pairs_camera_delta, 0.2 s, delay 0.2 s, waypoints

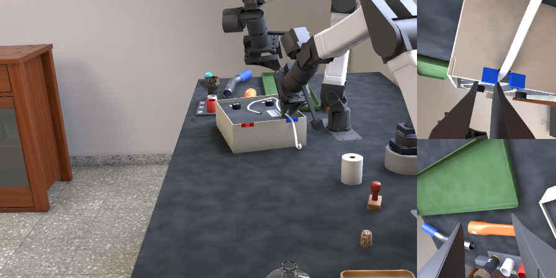R 223 -238 1518, 27 61 75, -12 79 -60, 60. L 213 -71 1323, -17 36 92, -96 13 -23, 20. Camera 478, -5 -94 -34

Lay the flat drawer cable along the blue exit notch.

R: position x=+0 y=+1 z=+0 rotation rx=+0.2 ry=-0.2 rz=+0.0 | L: rotation rx=+0.3 ry=-0.1 rz=+0.1 grip=-10
